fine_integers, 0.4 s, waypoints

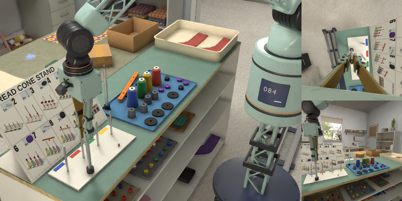R 879 -457 191, 0 0 -100, -28 -96 0, 12. Base. Camera 1592 202 931, -73 -42 -54, -50 87 1
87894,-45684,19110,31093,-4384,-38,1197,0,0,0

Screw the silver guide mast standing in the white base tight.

87903,-45688,19278,31097,-4365,-39,2281,17,-5,1
